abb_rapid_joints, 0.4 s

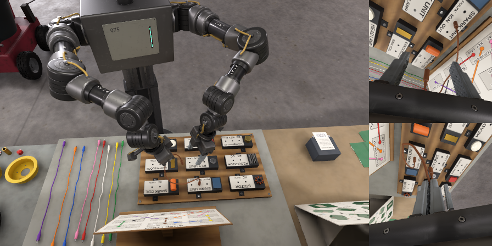R joints 100 -2 -108 56 -64 34 48, 610 33 305, -11 35 -93, -95 -30 0, 2. L joints 99 25 -118 90 -48 14 75, 585 142 225, 4 -31 -95, 99 13 0, 70. Torso joints 905. Base. Camera 1019 -27 1032, -59 17 -79, 27 96 0
T_ROB_R: MoveAbsJ [99.9,-1.9,-107.9,55.8,-63.6,34.3,47.6], vmax, fine, tool0;
T_ROB_R: g_MoveTo 2.3;
T_ROB_L: MoveAbsJ [99.3,25.1,-117.7,89.5,-48.4,13.7,75.2], vmax, fine, tool0;
T_ROB_L: g_MoveTo 69.8;
Set_torso [905.0];
Set_base [0.0,0.0,0.0];

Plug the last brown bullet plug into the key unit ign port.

T_ROB_R: MoveAbsJ [99.9,-1.7,-107.9,55.9,-63.6,34.3,47.5], vmax, fine, tool0;
T_ROB_R: g_MoveTo 0.5;
T_ROB_L: MoveAbsJ [98.8,20.3,-117.2,86.4,-50.2,13.9,77.1], vmax, fine, tool0;
T_ROB_L: g_MoveTo 43.8;
Set_base [0.1,0.0,0.0];
